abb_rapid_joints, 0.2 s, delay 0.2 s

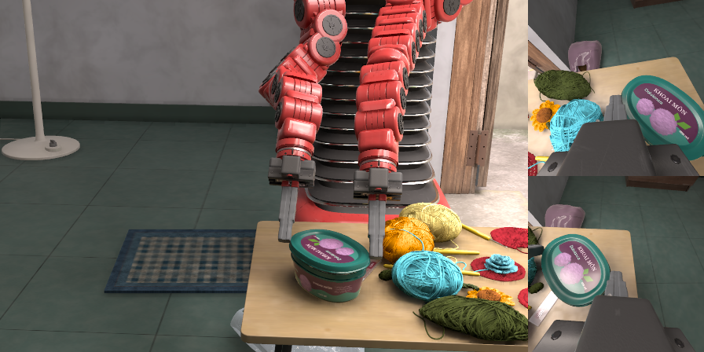R joints -25 9 27 19 34 -23 19, 753 -221 81, 67 -8 -73, -10 -100 2, 0. L joints -54 26 20 -2 -4 -10 17, 808 -69 80, 67 -4 -74, -7 -100 -1, 0. Torso joints 255. Camera 1867 -203 585, -94 -5 -34, -5 100 1
T_ROB_R: MoveAbsJ [-24.9,8.9,26.6,19.2,34.0,-22.7,19.3], vmax, fine, tool0;
T_ROB_R: g_MoveTo 0.0;
T_ROB_L: MoveAbsJ [-54.4,25.7,19.7,-1.7,-3.7,-10.5,16.9], vmax, fine, tool0;
T_ROB_L: g_MoveTo 0.0;
Set_torso [254.6];

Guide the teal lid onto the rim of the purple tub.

T_ROB_R: MoveAbsJ [-25.9,8.7,26.0,18.5,33.3,-21.7,19.1], vmax, fine, tool0;
T_ROB_R: g_MoveTo 0.2;
T_ROB_L: MoveAbsJ [-51.3,24.8,17.4,-1.1,-3.3,-10.5,18.3], vmax, fine, tool0;
